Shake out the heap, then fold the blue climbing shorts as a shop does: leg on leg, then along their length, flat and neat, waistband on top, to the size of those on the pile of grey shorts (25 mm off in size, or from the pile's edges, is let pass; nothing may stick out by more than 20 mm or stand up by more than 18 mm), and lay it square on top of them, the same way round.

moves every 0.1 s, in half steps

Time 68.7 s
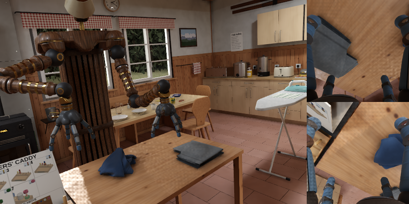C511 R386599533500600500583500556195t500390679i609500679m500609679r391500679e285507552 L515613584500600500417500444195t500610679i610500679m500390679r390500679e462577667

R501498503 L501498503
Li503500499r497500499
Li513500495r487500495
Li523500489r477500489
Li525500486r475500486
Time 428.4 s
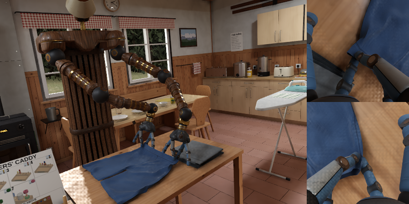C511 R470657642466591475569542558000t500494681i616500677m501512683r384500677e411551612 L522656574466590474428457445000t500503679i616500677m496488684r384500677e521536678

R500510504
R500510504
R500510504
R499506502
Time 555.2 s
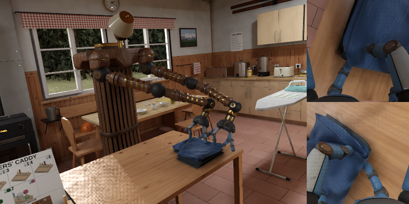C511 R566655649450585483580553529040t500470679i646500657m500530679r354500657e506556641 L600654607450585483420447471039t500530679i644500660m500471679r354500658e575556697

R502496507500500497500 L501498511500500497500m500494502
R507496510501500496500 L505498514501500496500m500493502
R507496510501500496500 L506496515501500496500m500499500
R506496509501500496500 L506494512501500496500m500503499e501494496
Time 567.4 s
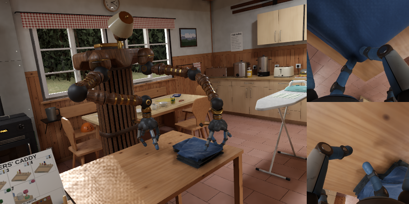C511 R484637598499600500594501534040t500470679i646500657m500530679r354500657e393536561 L600653606500600500436500577018t500519680i644500659m500482679r356500660e582538700

L494484508t500499500m500501500
L493482510t500498499
L489480514
L484478521
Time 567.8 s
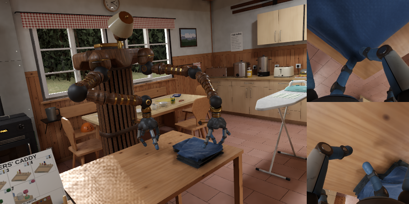C511 R484637598500600500594501534040t500470679i646500657m500530679r354500657e393536561 L598650607500600500436500577015t500518679i644500659m500483679r356500660e584535703

L483478525e511478516
L483480525
L488486516
hold
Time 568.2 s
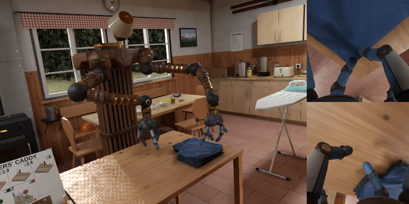C511 R484637599500600500594501534040t500470679i646500657m500530679r354500657e392536561 L595646612500600500436501577015t500518679i644500659m500483679r356500660e587530707

L499498502
hold
hold
hold
L498498503
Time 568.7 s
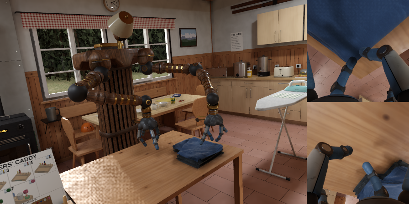C511 R484637599500600500594501534040t500470679i646500657m500530679r354500657e393536561 L595646612500600500436500577015t500518679i644500659m500483679r356500660e587530707

hold
L499498502
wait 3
L491498516
L482500527
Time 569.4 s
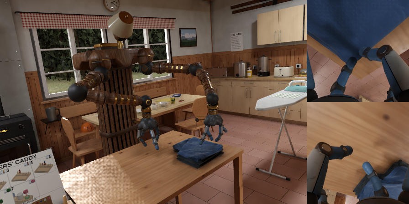C511 R484637598499600500594501534040t500470679i646500657m500530679r354500657e393536561 L594646613500600500436500577015t500518679i644500659m500483679r356500660e588530708

L483504529
L484506528
L486508522
L488510519e500500500
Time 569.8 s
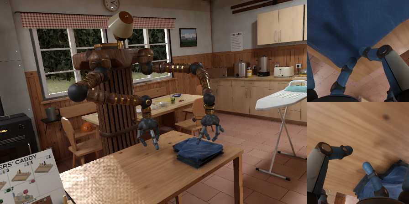C511 R484637599500600500594501534040t500470679i646500657m500530679r354500657e393536561 L590647618500600500436500577015t500518679i644500659m500483679r356500660e590529712

L492510514e498502496
L494510508e496510495
L497516508e496520495
L499520504
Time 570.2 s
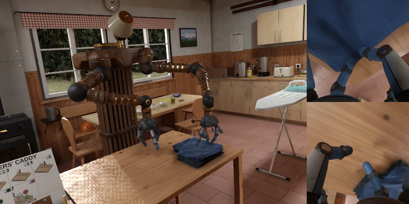C511 R484637598500600500594501534040t500470679i646500657m500530679r354500657e393536561 L589650620500600500436500577015t500518679i644500659m500483679r356500660e590530712

L500522503
L500518503
L498516503
L498510503
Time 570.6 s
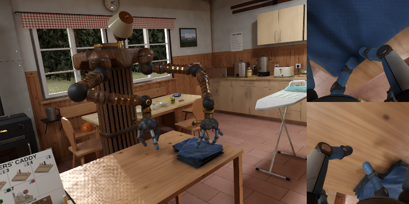C511 R484637598499600500594501534040t500470679i646500657m500530679r354500657e393536561 L589655620500600500436500577014t500517679i644500659m500483679r356500660e589533712

L500508503
L500508503m500499500
Lm500499500
L498508503
hold
Lm500498501
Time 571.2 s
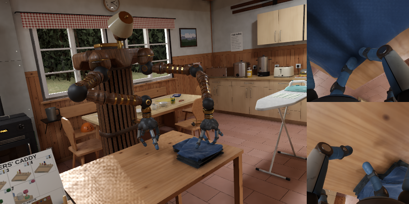C511 R484637599500600500594501534040t500470679i646500657m500530679r354500657e393536561 L589655620500600500436500577014t500517678i644500659m500483678r356500660e589534712

hold
Lm501498501
L499504504t500501501
L499494504
L499484502
L499470502t500501501
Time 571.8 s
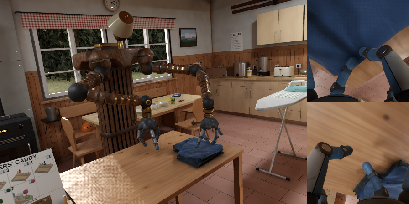C511 R485637598499600500594501534040t500470679i646500657m500530679r354500657e393536561 L589653620500600500436500577015t500517679i644500659m500482679r356500660e589533712

L498462503e503478500
L498474503m499500500
L500490503m499501500
Lt500499499
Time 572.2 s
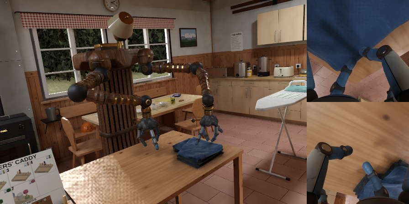C511 R484637598500600500594501534040t500470679i646500657m500530679r354500657e392536560 L589649620500600500436500577016t500518680i644500659m500482679r356500660e590529713

Lm500501500
L499498502
hold
L489498514
L472498534
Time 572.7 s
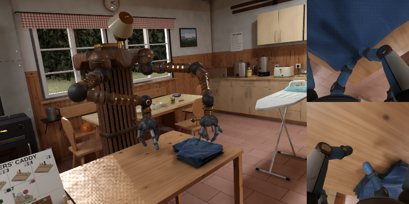C511 R484637598499600500594501534040t500470679i646500657m500530679r354500657e392536560 L588649621500600500436500577014t500517679i644500659m500483679r356500660e591529714

L463498545e510490523
L466500544e509488522
L470500540e506494515
L474502533e504498511
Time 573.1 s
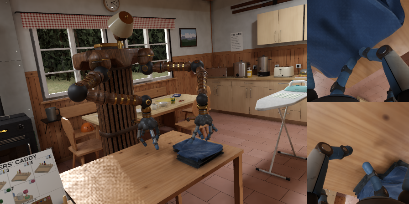C511 R484637599500600500594501534040t500470679i646500657m500530679r354500657e393536561 L581649630500600500436501577014t500517679i644500659m500483679r356500660e593525720

L481502525e502500504
L487502517e500504500
L491506511e500512503
L496512505500498500500
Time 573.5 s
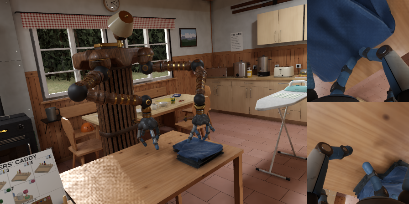C511 R485637598500600500594501534040t500470679i646500657m500530679r354500657e393536561 L578650633500600500436500577014t500517679i644500659m500483679r356500660e594525722

L498520503
L500520503
L500520503
L499514502
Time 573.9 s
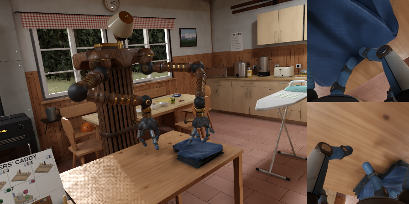C511 R485637598499600500594501534040t500470679i646500657m500530679r354500657e393536561 L578654634500600500436500577014t500517679i644500659m500483679r356500660e593528721

L499508502
L499506502m500499500
L499506502
Lt500501501
Lm500498501
hold
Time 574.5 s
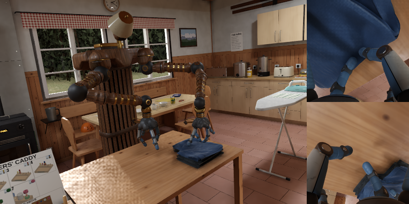C511 R484637599500600500594501534040t500470679i646500657m500530679r354500657e393536561 L578655633500600500436500577013t500517679i644500659m500484678r356500660e593529721

hold
L498494503t500502501
L498480503
L499468502m500498502e501482498
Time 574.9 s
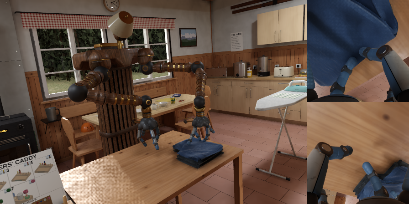C511 R485637598499600500594501534040t500470679i646500657m500530679r354500657e393536561 L578653633500600500436500577016t500518679i644500659m500483679r356500660e594528721

L499464502m500499501e501478498
L500474503t500499500e500484497
Lt500499499m500501499e498496496
hold
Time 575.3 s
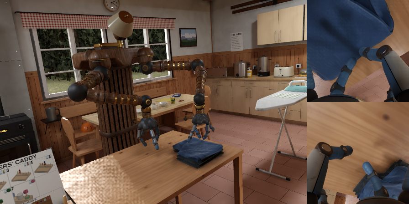C511 R484637599500600500594501534040t500470679i646500657m500530679r354500657e393536561 L578648634500600500436500577015t500517679i644500659m500482679r356500660e594523722

Lm500501499
hold
hold
L480498523
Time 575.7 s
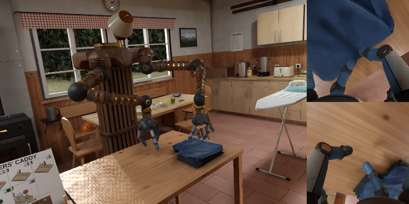C511 R485637598499600500594501534040t500470679i646500657m500530679r354500657e393536561 L577649634500600500436500577015t500517679i644500659m500483679r356500660e594524722

L464498543
L464498548e507492520
L467500543500502500500e503492512
L470502535e503498510
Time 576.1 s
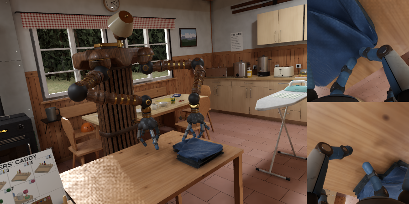C511 R485636599500600500594501534040t500470679i646500657m500530679r354500657e393536561 L570648643501600500436501577015t500517679i644500659m500483679r356500660e595521727

L475502529e503500510
L481504521502500501500
L490500513
L496510509
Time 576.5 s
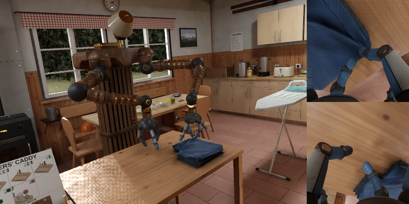C511 R485637598499600500594501534040t500470679i646500657m500530679r354500657e393536561 L566650647500600500436500577015t500517679i644500659m500483679r356500660e596521729

L499518504
L499522502
L499522502
L500516503
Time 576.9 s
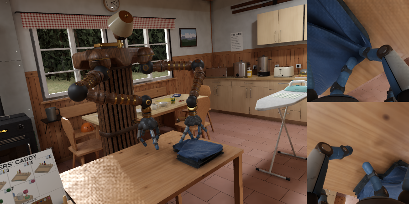C511 R485637599499600500594501534040t500470679i646500657m500530679r354500657e393536561 L566655647500600501436500577014t500517679i644500659m500483678r356500660e596524728

L499510502
L499508502
Lm500499501
hold
Lt500500501
Lm500498502
Lm500497502
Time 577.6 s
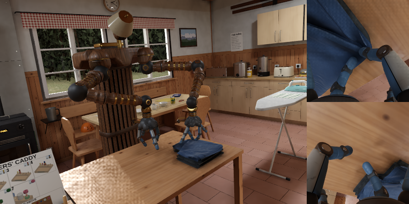C511 R484637599499600500594501534040t500470679i646500657m500530679r354500657e393536561 L566656647500600500436500577013t500517679i644500659m500484678r356500660e596526728

hold
hold
L499492502m500496502e499490494
L498480503
L499468502t500501500
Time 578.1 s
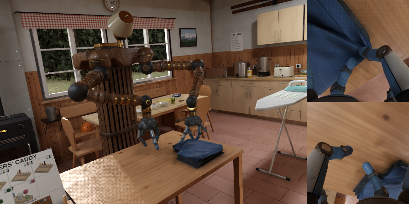C511 R485637599499600500594501534040t500470679i646500657m500530679r354500657e393536561 L566654647500600500436500577015t500517679i644500659m500482679r356500660e596523728

L500462503
L499474504m500501499
hold
L500498500m500502499
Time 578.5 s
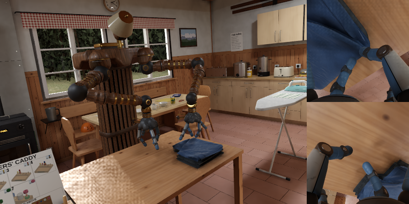C511 R484637599499600500594501534040t500470679i646500657m500530679r354500657e393536561 L566649647500600500436500577016t500518679i644500659m500482679r356500660e596520729

hold
hold
hold
L490498493500516500500
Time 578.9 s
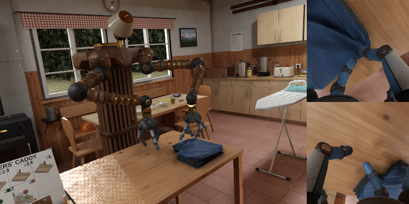C511 R485637599499600500594501534040t500470679i646500657m500530679r354500657e393536561 L566649647500600500436500577015t500518679i644500659m500483679r356500660e596520729

L481498483500530500500
L477498480500536500500e490500464
L477498480500536500500
L479498481500534500500
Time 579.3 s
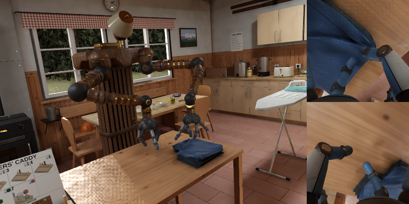C511 R484637598499600500594501534040t500470679i646500657m500530679r354500657e393536561 L562648643500600501458500591015t500518679i644500659m500483679r356500660e594520723

L479498484500534500500
L483498487500536500500e493502480
L484498488499536502500e491500476
L484500488499534502500
